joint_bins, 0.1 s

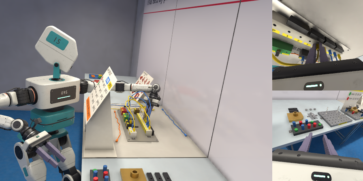R joints 110 86 -117 117 -123 26 36, 575 -359 118, 85 23 -47, 26 -96 0, 44. L joints 83 66 -70 44 -75 106 75, 466 529 69, 3 -46 -89, 100 4 1, 13. Torso joints 294. Base. Camera 1382 -992 752, -54 80 -25, 81 58 11

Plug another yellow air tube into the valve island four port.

128 128 128 128 128 128 128 87 130 128 128 129 128 129 129 0 128 128 128 128
